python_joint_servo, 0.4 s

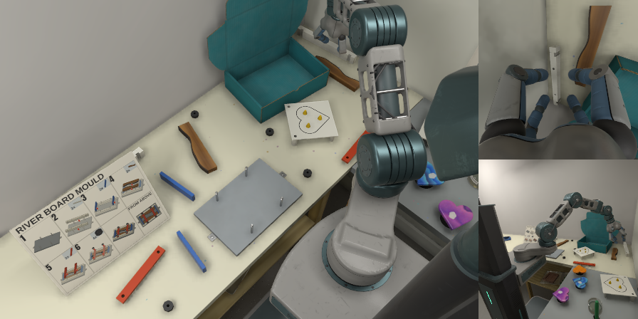R joints 65 -29 44 73 19 39 -100, 538 -559 126, 15 -41 -90, 67 71 -22, 58, tips 0 -38 158, 38 0 158, 0 39 158, -39 0 158. Torso joints 523. Base. Camera -6 432 1049, 40 -39 -83, -71 -70 -1
arm.servo_j([1.142, -0.513, 0.771, 1.274, 0.328, 0.685, -1.748])
arm.gripper.move(0.058)
arm.move_thumb(0.000, -0.038, 0.158)
arm.move_index(0.038, 0.000, 0.158)
arm.move_middle(0.000, 0.039, 0.158)
arm.move_ring(-0.039, 0.000, 0.158)
torso.move(0.523)
base.move(0.000, 0.000, 0.000)

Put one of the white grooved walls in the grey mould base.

arm.servo_j([1.133, -0.497, 0.800, 1.244, 0.325, 0.686, -1.751])
arm.gripper.move(0.049)
arm.move_thumb(0.000, -0.033, 0.156)
arm.move_index(0.031, 0.000, 0.156)
arm.move_middle(0.000, 0.032, 0.156)
arm.move_ring(-0.032, 0.000, 0.156)
